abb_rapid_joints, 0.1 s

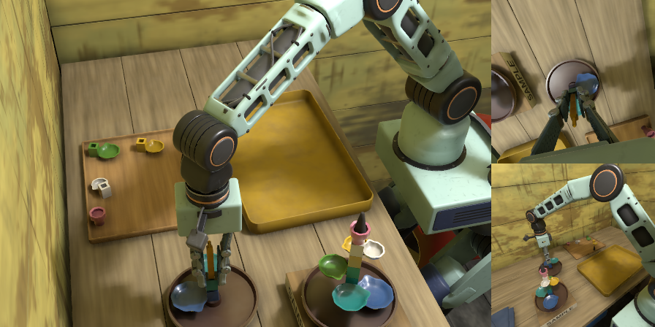R joints -17 34 14 81 -9 66 -52, 537 247 892, 1 1 -100, 99 -11 1, 19. Torso joints 228. Base. Camera 640 933 1746, -17 -73 -66, -97 23 0
MoveAbsJ [-16.6,34.3,14.1,80.6,-8.6,65.6,-51.7], vmax, fine, tool0;
g_MoveTo 18.8;
Set_torso [228.4];
Set_base [0.0,0.0,0.0];

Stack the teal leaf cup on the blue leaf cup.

MoveAbsJ [-16.6,34.5,14.1,80.8,-8.6,65.1,-51.7], vmax, fine, tool0;
g_MoveTo 0.5;
Set_base [-0.2,0.2,0.0];
